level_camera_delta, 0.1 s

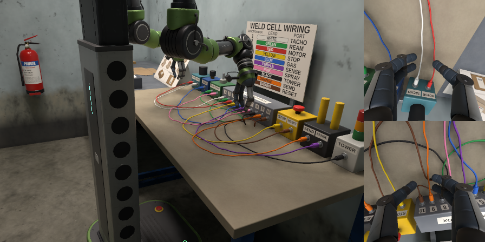R 252 336 1038, 0 100 1, -30 0 95, 30, tips 0 -24 146, 12 23 147, -12 23 147. L -18 336 1574, 1 100 0, -57 1 82, 32, tips 0 25 145, 12 -24 146, -12 -24 147. Base. Camera 436, 1 37 93, 100 -2 0

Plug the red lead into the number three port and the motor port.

R505496431499509500503t500498500i500501500m500502500 L472496469500491500504t500502500i500498500m500498500 B500500500
